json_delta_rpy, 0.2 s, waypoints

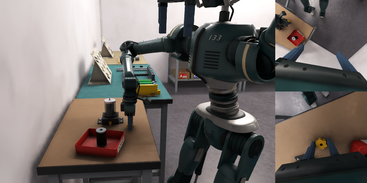R 341 -215 20, 0 0 -100, 45 89 0, 39. L 377 177 487, 0 0 -100, 0 100 0, 110. Base. Camera 744 728 527, -40 -86 -31, -91 42 0

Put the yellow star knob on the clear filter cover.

{"right": {"position": {"x": 0.1, "y": 0.1, "z": 0.0}, "rotation": {"roll": -0.1, "pitch": 0.1, "yaw": 0.0}, "grip": 0.00}, "left": {"position": {"x": 0.0, "y": 0.1, "z": 0.0}}, "base": {"forward": -0.2, "left": -0.2, "turn_left": 0.0}}
